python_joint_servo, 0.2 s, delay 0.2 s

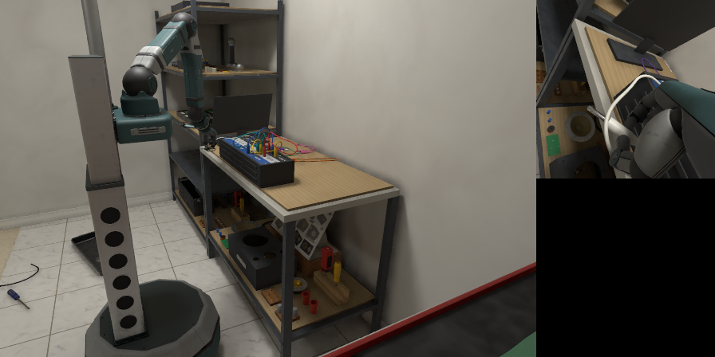R joints -41 48 131 -38 0, 382 302 861, 3 2 -100, 75 66 4, 1, tips 17 35 106, 18 59 107, 6 45 63. Torso joints 736. Base. Camera -73 -1338 1339, 40 85 -35, 91 -42 0
arm.servo_j([-0.720, 0.837, 2.291, -0.672, -0.006])
arm.gripper.move(0.001)
arm.move_thumb(0.017, 0.035, 0.106)
arm.move_index(0.018, 0.059, 0.107)
arm.move_middle(0.006, 0.045, 0.063)
torso.move(0.736)
base.move(0.000, 0.000, 0.000)

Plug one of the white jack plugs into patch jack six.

arm.servo_j([-0.742, 1.097, 2.174, -0.814, 0.000])
arm.gripper.move(0.000)
arm.move_thumb(0.018, 0.042, 0.103)
arm.move_index(0.020, 0.053, 0.104)
arm.move_middle(0.007, 0.045, 0.063)
